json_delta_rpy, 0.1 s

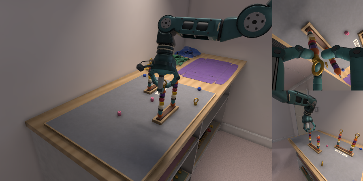R 592 94 168, 8 -22 -97, 34 -91 23, 19, tips 0 -18 135, 15 9 135, -16 9 136. Base. Camera 260 738 510, 52 -73 -44, -81 -59 2

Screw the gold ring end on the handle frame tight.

{"arm": {"position": {"x": 0.2, "y": 0.7, "z": 0.0}, "rotation": {"roll": 0.0, "pitch": 0.4, "yaw": 12.1}, "grip": 0.12}}
